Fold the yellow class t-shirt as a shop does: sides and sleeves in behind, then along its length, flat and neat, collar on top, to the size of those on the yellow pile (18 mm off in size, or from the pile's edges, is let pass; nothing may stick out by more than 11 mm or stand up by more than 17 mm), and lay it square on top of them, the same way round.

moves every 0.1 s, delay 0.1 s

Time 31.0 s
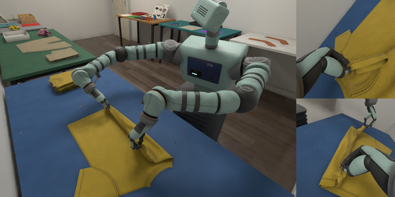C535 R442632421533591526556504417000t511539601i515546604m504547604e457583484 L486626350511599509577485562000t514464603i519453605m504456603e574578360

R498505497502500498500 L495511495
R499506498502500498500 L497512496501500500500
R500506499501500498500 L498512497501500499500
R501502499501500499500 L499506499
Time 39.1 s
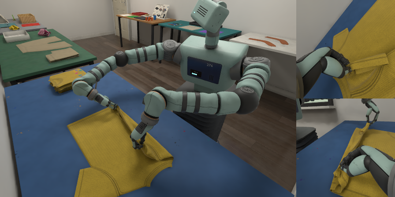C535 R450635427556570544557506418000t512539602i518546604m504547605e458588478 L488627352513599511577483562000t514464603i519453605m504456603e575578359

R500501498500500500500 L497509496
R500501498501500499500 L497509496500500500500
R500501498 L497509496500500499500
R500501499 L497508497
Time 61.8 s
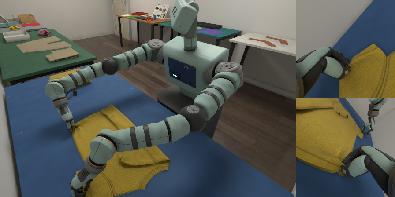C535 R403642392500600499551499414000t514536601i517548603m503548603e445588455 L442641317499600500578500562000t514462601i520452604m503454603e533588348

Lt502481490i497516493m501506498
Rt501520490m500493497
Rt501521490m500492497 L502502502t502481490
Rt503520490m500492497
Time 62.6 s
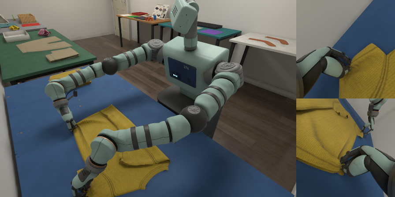C535 R403642392500600499551499414000t512539601i523543603m504548604e445588455 L442642317499600500578500562000t514461601i524456603m504454604e533588348

hold
hold
Ri495486493 Lm500508497
R502502502 Lt503479489
hold
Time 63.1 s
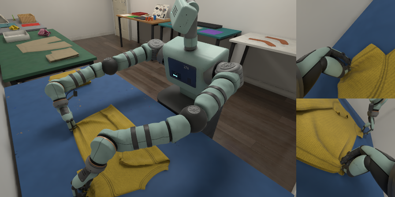C535 R403642392500600499551499414000t511539601i520544604m504548604e445588455 L442641317499600500578500562000t514461601i524456604m503454604e533588348

Li493513494
Lt503479488m501508496
Li494515492
Lt506479488i500518491m502510495
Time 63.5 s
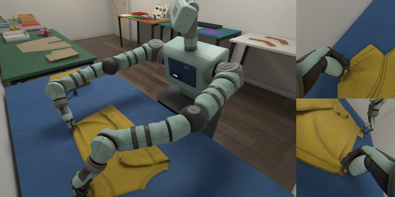C535 R403642392500600499551499414000t511539601i519544604m504548604e446588454 L442641317499600500578500562000t509459601i515453605m501453605e533588348

hold
hold
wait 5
R502499502499500502500 L502495501499500500500
R503495503498500504500 L503488501499500501500
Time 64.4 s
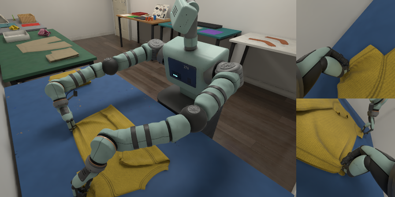C535 R403642392500600499551499414000t511539601i519544604m504548604e444588458 L442641317500600500578500562000t510459601i518454605m502453605e533588347

R504493504497500504500 L504483503499500502500
R505492504496500504500i498485492 L506481504
R506491504496500504500 L508481505499500502500
R506492504496500504500 L509482506499500502500
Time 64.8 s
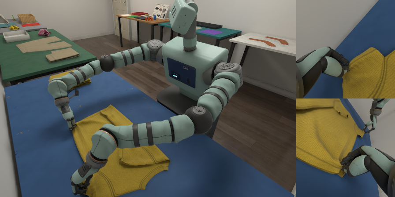C535 R403640392494600496551499414000t510539601i518544604m504548604e439589468 L443636318498600499578503562000t510459601i518454604m502453605e537585344

R506493504497500504500i499484492 L509484506499500501500
R506494504497500504500 L509485507499500501500
R506494504497500504500 L510485508499500502500
R506494504497500503500 L512486509499500502500
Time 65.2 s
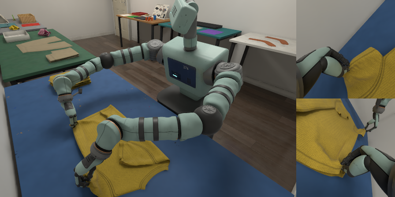C535 R405637394487599490551498414000t510539601i518544604m504549605e436588479 L447628321495600496578506562000t510459601i518454604m502453605e544581339

R506494504496500503500 L513487510499500501500
R507494505496500504500 L514488510499500501500
R507495505497500504500 L514488510499500501500
R507495505497500504500 L515489511499500501500e511492495
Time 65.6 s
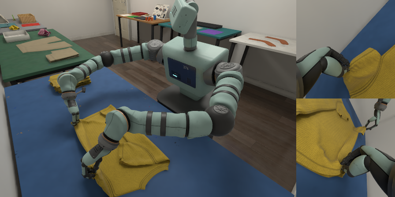C535 R407635395481597485551497414000t510539601i518544604m504549605e435588486 L452623325492600494578510562000t510459601i518454604m502453605e550578335

R507495505497500504500 L515490512499500502500
R508495505497499504500 L516491512499500502500
R508496506497499503500 L517492512499500501500
R508497506497500503500 L516493512499500501500
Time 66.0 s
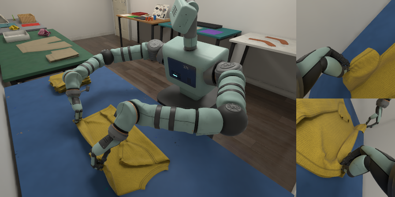C535 R410633397475595480552496414000t510539601i518544604m504549605e435588493 L459619329489599492577513562000t510459601i518455604m502453605e556575333

R508497505496500504500 L516494513499500501500
R507497505496500504500 L517495514499500501500
R508497506497500504500 L518497513499500501500
R508497506497500504500 L517498513499500501500
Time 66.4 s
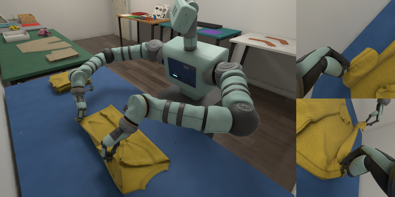C535 R413632399470592475552494415000t510539601i518544604m504549605e435588499 L465617335487599490577516562000t510459601i518455604m502453605e562574331

R508498505497500504500 L516499513499500501500
R507499505497500504500 L517500512499500501500
R508499505497500503500 L516501512499500501500
R507499505497500504500 L516502512499500502500
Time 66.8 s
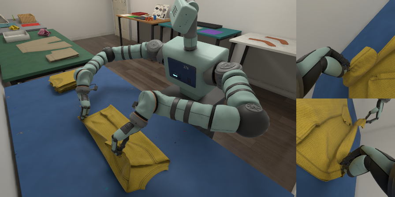C535 R415632401465589472552494415000t510539601i518544604m504549605e435588502 L472617340485598488577519561000t510459601i518455604m502453605e566574330

R507500505497500504500 L515504512
R507500505497500504500 L515505511499500501500e505500499
R507500505497500504500 L514506511499500501500
R506502504497500504500 L513507511499500501500
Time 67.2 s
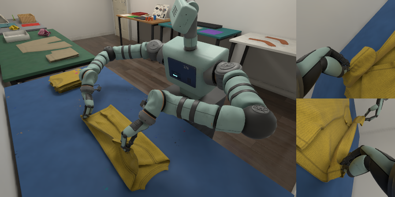C535 R418632403459585467552493415000t510539601i518545604m504549605e436589508 L479619345483598486576522561000t510459601i518455604m502453605e570574329

R505502504496500504500 L512508510499500502500
R506502504496500504500 L512509509499500501500
R506502503497500504500 L511510508499500501500
R505502503497500504500 L509511507499500501500
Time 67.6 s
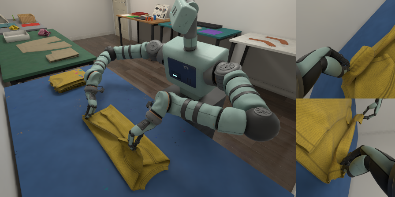C535 R420634404454580463553491416000t510539601i518545604m504549605e437590511 L484624349481597485576525561000t510459601i518455604m502453605e572577328

R504503503497500504500 L508511506499500502500
R504503503497500504500 L508512506499500502500
R504503502497500504500 L506513505498500501500
R503504502497500504500 L505513504498500501500
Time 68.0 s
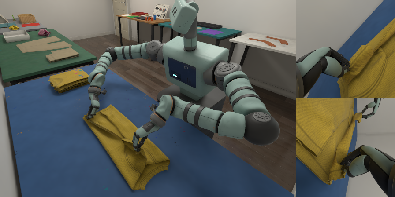C535 R421635405450576460553491416000t510539601i518545604m504549605e438592513 L487629351478596483575528560000t510459601i518455604m502453605e573580328

R502504501497500504500 L504513502499500502500
R502504501497500504500 L503513502499500502500
L502508501
R502499501499500501500
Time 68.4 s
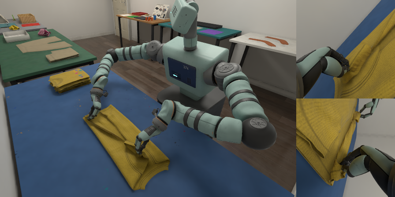C535 R422637406445571456554490416000t510539601i518545604m504549605e439596515 L488635352476595481574531560000t510459601i518455604m502453605e574585328

hold
hold
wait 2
R501499500 L500499500
R500500500 L499499499
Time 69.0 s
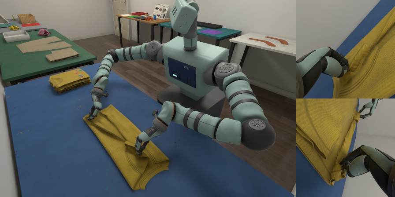C535 R422637406445570456554490416000t510539601i518545604m504549605e439596516 L488636352476595481574531560000t510459601i518455604m502453605e573586328

hold
hold
hold
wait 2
R501498500 L499494499
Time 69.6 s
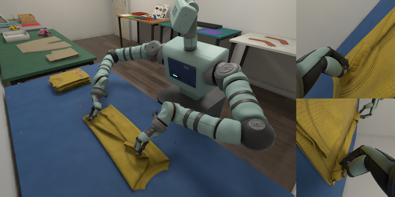C535 R422638406445570456554490416000t510539601i518545604m504549605e439596516 L487636352476595481574531560000t510459601i518455604m502453605e573586328

R501497500 L497490497e497491500
R500497500 L495488496501500499500
R500497500 L494488495
R500496499500500499500 L493487494501500499500
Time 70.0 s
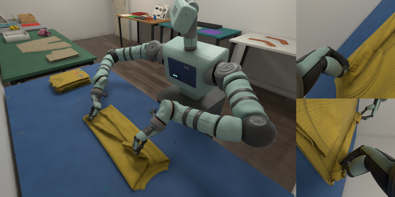C535 R421637405445571456554490416000t510539601i518545604m504549605e439596515 L485632350477596482574530560000t510459601i518455604m502453605e573583328

R499496499 L493486494501500498500
R499496499 L492486493
R500496499 L491487493501500499500
R500496499501500500500 L490487492501500499500
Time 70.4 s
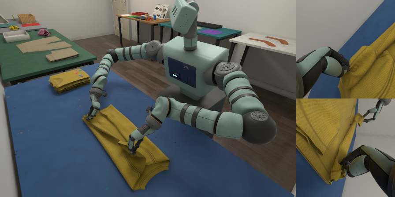C535 R421636405445571456554490416000t510539601i518545604m504549605e438595515 L481627347479596484575526560000t510459601i518455604m502453605e571578328

R499496498 L490488491501500499500
R498496498 L488489490501500499500
R497496498500500500500 L486490489501500498500
R497496497500500499500 L483491487501500498500
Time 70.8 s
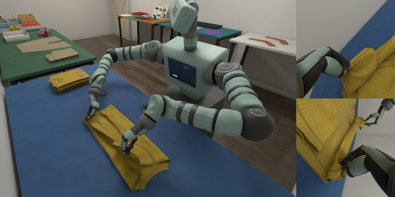C535 R419635404446572457554490416000t510539601i518545604m504549605e438594513 L475622342482597485576523561000t510459601i518455604m502453605e568576329

R496496496501500499500 L480491484501500499500
R495495496 L479492483501500499500
R495495496501500499500 L479492483501500499500
R496496496 L481493485501500499500
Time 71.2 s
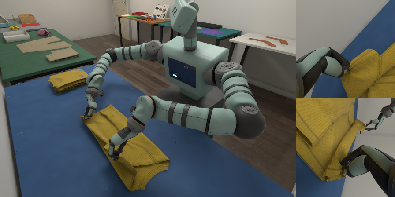C535 R417634402447573457554491416000t510539601i518545604m504549605e437593511 L466619335484598487576520561000t510459601i518455604m502453605e562576331

R497496496e498496493 L485494488501500499500e486497504
R499497498500500500500 L491495493
L498498498
R502499502 L505500503
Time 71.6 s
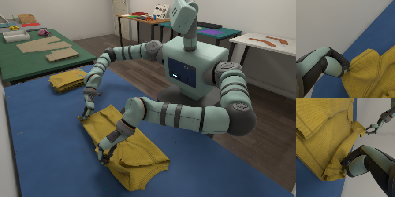C535 R415634401447574458554490416000t510539601i518545604m504549605e436592509 L461618332486598489577518562000t510459601i518455604m502453605e558575332

R504499503 L511502507499500501500
R505500503499500501500 L515505510499500502500
R506501503 L517506512499500502500
R506501504499500501500 L518507514499500502500
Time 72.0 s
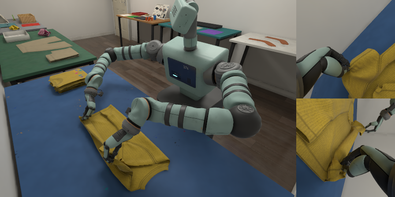C535 R417634402447573457554490416000t510539601i518545604m504549605e437592511 L466621335483598487576521561000t510459601i518455604m502453605e562576330

R506501504 L518508514499500501500
R506501504500500501500 L517507513499500501500
R505501503 L516507512499500501500
R504501503499500501500 L515507510499500501500
